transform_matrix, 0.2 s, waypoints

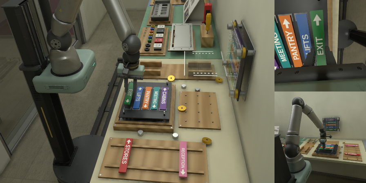R 392 -153 83, -10 -2 -99, -99 0 10, 25. Base. Camera 606 -1113 786, -15 79 -59, 99 14 -7
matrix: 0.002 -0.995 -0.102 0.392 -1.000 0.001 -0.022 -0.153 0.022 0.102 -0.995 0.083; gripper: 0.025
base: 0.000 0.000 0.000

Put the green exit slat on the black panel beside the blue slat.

matrix: 0.002 -0.995 -0.098 0.391 -1.000 0.000 -0.020 -0.151 0.020 0.098 -0.995 0.075; gripper: 0.000
